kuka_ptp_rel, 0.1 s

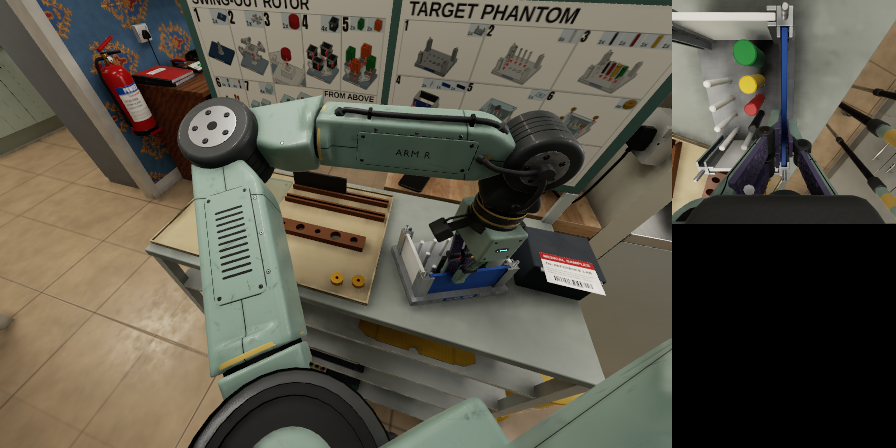R joints -2 110 74 125 -115 -92 -20, 378 -333 946, 0 0 -100, -96 27 0, 5. Torso joints 618. Base. Head -23 47. Camera 229 -31 1347, 63 -27 -73, -39 -92 0

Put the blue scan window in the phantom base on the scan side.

GRIP(0.0)
